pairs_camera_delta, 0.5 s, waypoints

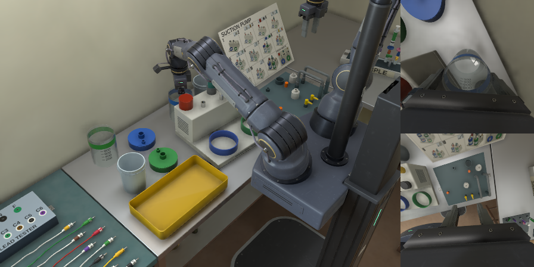R 434 -405 1652, 0 75 66, 81 -39 44, 46. L -82 -152 1700, 0 75 66, -14 -66 74, 110. Base. Camera 1121, 0 -75 -66

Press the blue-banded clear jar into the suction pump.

R: position x=+0 y=+0 z=+0 | L: position x=-1 y=+2 z=+2 rotation rx=-0.1 ry=+0.0 rz=+0.0 grip=-40 | base forward=+0 left=+0 turn_left=+0.0
